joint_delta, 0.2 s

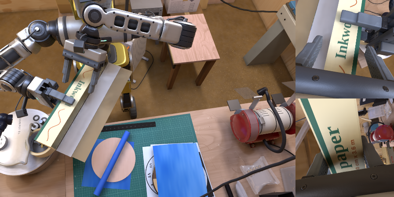R joints 68 60 -39 126 -91 33 99, 441 -89 415, 53 85 0, 0 0 -100, 51. L joints 129 16 -72 97 -85 86 58, 388 -61 447, 59 -37 -72, -53 -85 0, 77. Torso joints 473. Camera 732 46 1043, -40 14 -90, 18 98 8

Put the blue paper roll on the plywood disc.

R499501501500501499499497 L484502488526483485519497
